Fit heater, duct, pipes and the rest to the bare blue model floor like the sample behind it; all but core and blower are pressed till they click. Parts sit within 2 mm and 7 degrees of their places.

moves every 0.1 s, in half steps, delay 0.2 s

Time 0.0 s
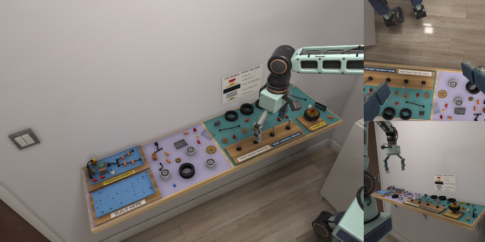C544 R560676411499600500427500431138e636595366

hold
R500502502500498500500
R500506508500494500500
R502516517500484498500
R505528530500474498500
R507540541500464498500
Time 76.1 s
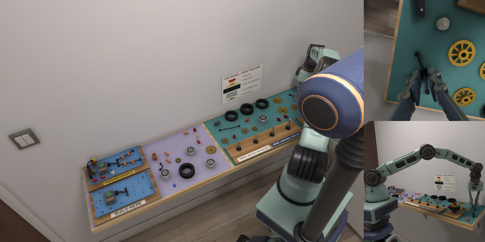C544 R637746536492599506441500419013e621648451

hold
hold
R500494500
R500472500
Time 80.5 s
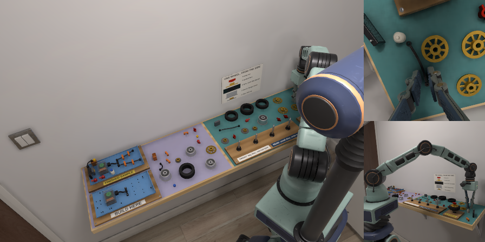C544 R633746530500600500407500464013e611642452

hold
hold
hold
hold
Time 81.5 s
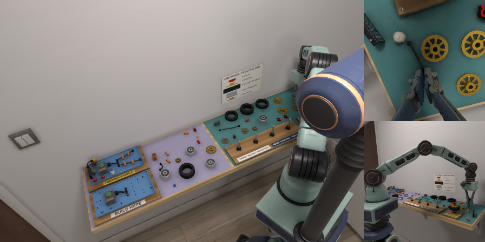C544 R633745531500600500407500464004e611642452

R495500521
R494502523
R496506518
R498506510
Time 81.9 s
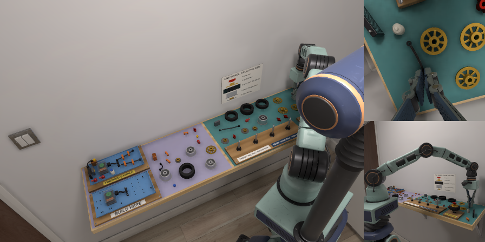C544 R632745535500600500407499464004e610647455

R499504504
hold
hold
hold
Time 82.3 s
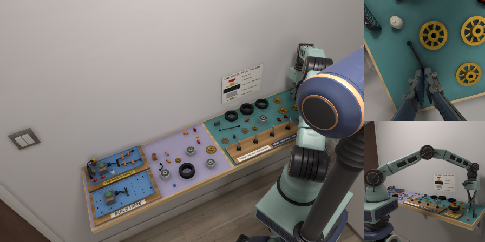C544 R632746536500600500407500464004e610648456

R500500500500500500510
hold
hold
hold
hold
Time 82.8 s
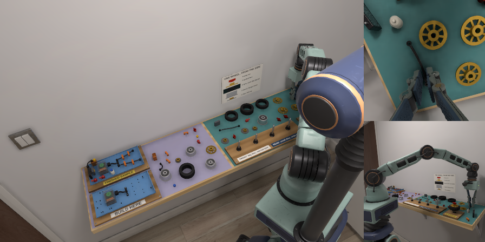C544 R632746536500600500407500464016e610648456

hold
R501498496502498500500
R504496493504494501500
R507494489506492501500
R508496485507488504500
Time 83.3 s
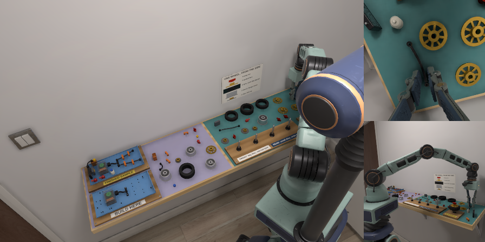C544 R632746536499600501407500462016e611646455

R507498481509486504500
R509502481509488504500
R505502487507490504500
R504502493503494503500
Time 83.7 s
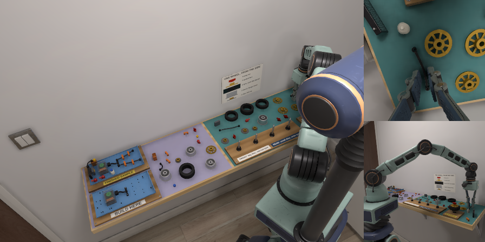C544 R634745532496600507411500454016e614640450

hold
R500502498500498500500
hold
hold
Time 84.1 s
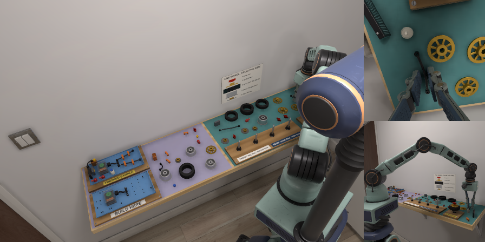C544 R634746531495599509413500451016e616638448

hold
R500500500500500500484
hold
hold
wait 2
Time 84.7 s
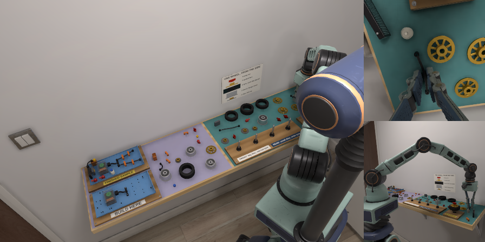C544 R634746531495599509413500451005e616638448

hold
R500484500
R500458500
R494428499
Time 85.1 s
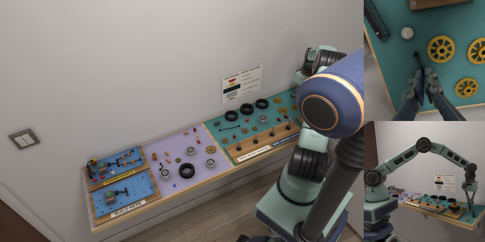C544 R634746531495599509413500451004e615638448

R487406493
R462414479500498500500
R424448455500490500500
R398480438498484500500
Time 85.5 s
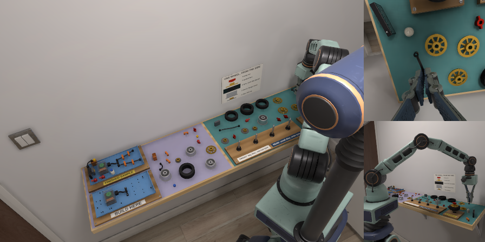C544 R632729530495599510413501451004e612628442

R391492433498478501500
R390494435498474501500e468450453
R390496435498472501500
R392498435498472501500
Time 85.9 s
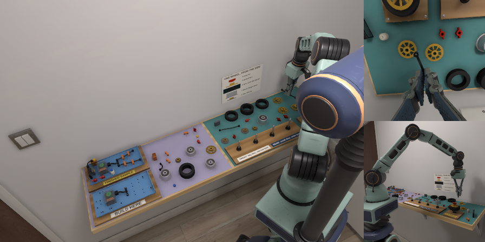C544 R611724517494599509420501440004e603614431

R390498435500470502500
R392498435500468500500
R390500435498466500500
R390500435498466500500
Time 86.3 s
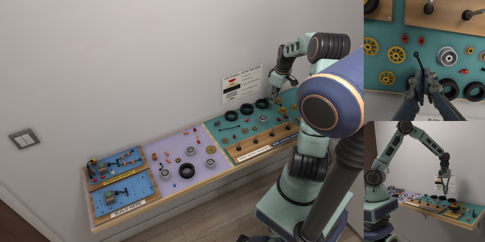C544 R587724502492599508435501424004e595606422

R392500435498464501500
R392500437500464502500
R390502437500464502500
R392502435498464501500
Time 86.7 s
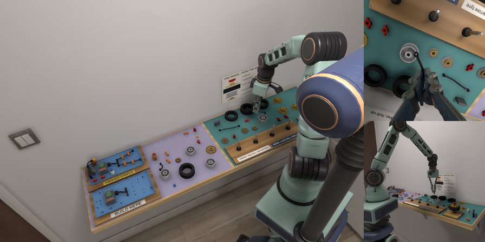C544 R563724488491599505458501409004e588602415

R390500435498462501500
R392502437500462500500
R392504437500464500500
R392502437500464502500e476506507
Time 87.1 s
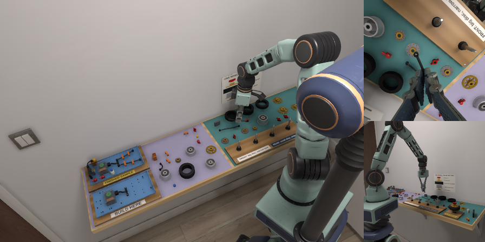C544 R539724474490600502485500401004e581601412

R392502435498464501500
R392504435498464501500
R392504437500464502500
R390504437500466502500
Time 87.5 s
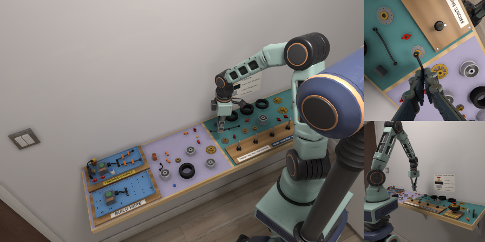C544 R515725460491600499512500401004e574603414

R392504437500468502500
R390506437500470502500
R390506435500470502500
R390508435500472502500
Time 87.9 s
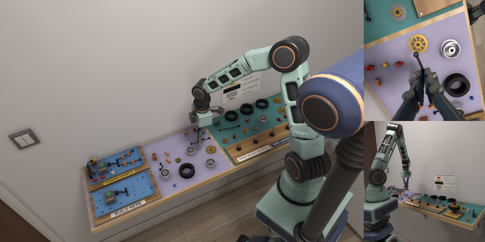C544 R491726445491600496536500407004e562607419

R392508437502474500500
R395508440501478502500
R404510444500482502500
R421512452500488502500
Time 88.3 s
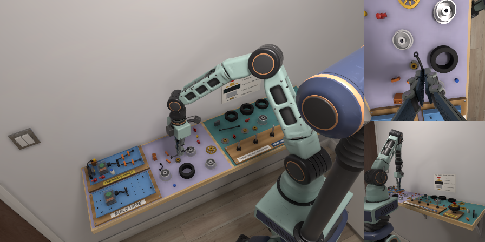C544 R467727431492600495555500416004e546615421

R440514465
R468510480
R487504495500500502500
hold
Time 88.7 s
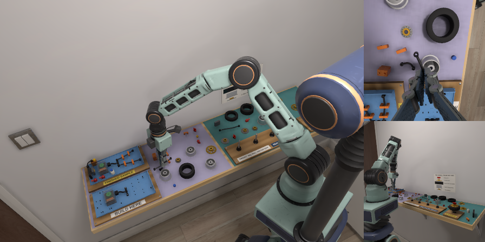C544 R452730421493600494561500421004e536621420

hold
hold
B501502500
B503507500
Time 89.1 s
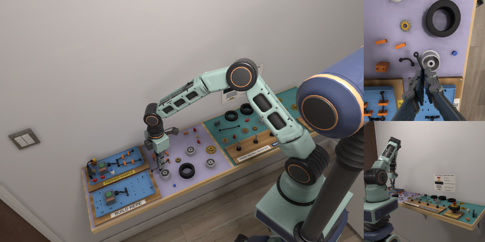C544 R451730421492599494561500421004e535621420

B505514500
B508521500
B510527500
B511531499
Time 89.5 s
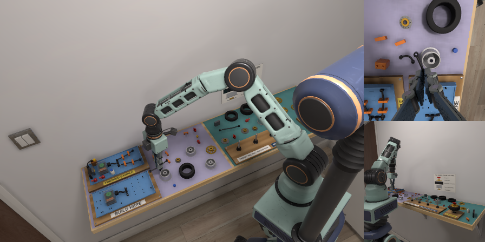C544 R447730420492599494561500421004e530621418

B512532499
B512533500
R500500500 B512531500
B511528500
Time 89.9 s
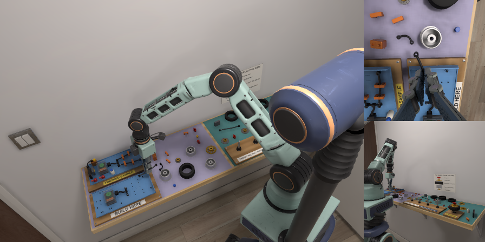C544 R434730414492599494561500420004e517621412

B509523499
B506517500
B503510500
hold
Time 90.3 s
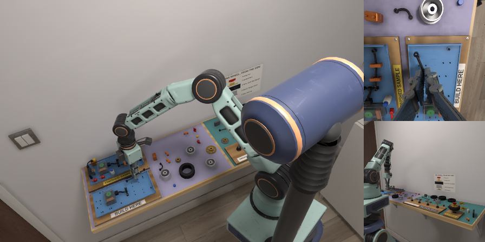C544 R422730410492600494561500420004e506621408

hold
R504516501 B500500500
R504530499
R504534499
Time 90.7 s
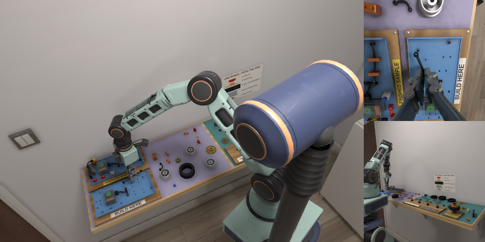C544 R421730409492599494561500420004e505622408

R502526499
R502516499
hold
hold
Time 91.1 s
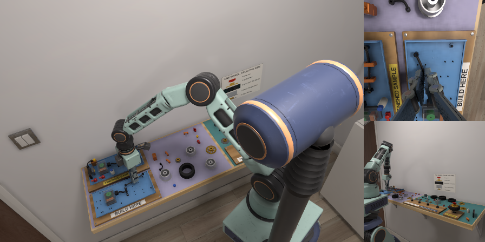C544 R422737409492599494561500420004e504623409

hold
R494500499
R490502498498502500500
R492504498
R496506501
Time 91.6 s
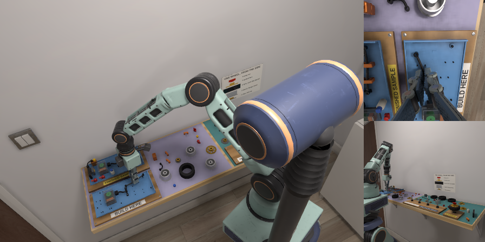C544 R421737408492599494560500420004e503624409

R500506500
R500506500
R504504499
R504502499
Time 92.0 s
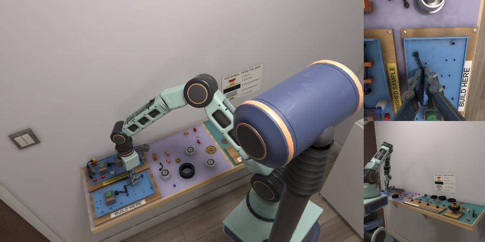C544 R421738408492599493560499420004e502625409

R501502502
R499502506
R498502501
R497502497
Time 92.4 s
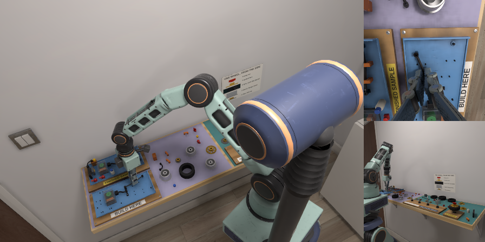C544 R421739408492599493560500420004e502625409

R500502498502500500500
R502504499
R502506500
R501508502
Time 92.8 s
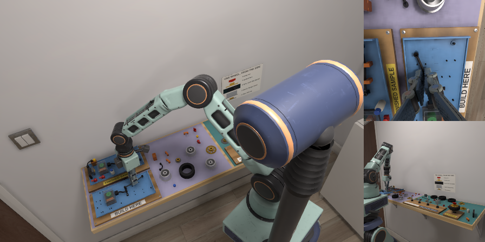C544 R421739408492599494560500420004e502625409

hold
R500506500
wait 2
R502518500499500498500
R502528500
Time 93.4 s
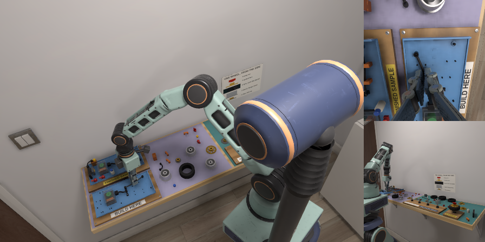C544 R421740408492599494560500420004e502625409

R504538499499500496500
R504544499
hold
hold
